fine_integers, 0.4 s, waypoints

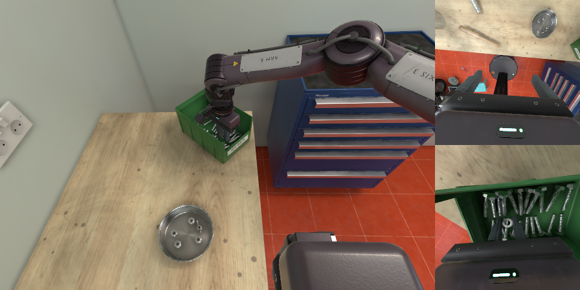R 514 -580 941, 0 0 -100, 73 -69 -1, 23. L 443 -37 1327, 0 0 -100, 0 -100 0, 110. Camera 489 -67 1543, 6 -61 -79, -100 -3 -5
51356,-58007,94067,-28817,-12405,49,2269,44268,-3747,132727,-31396,4,24,11000

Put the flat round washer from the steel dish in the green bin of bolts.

51332,-58049,93859,-28824,-12404,43,0,44271,-3749,132720,-31404,0,16,11000
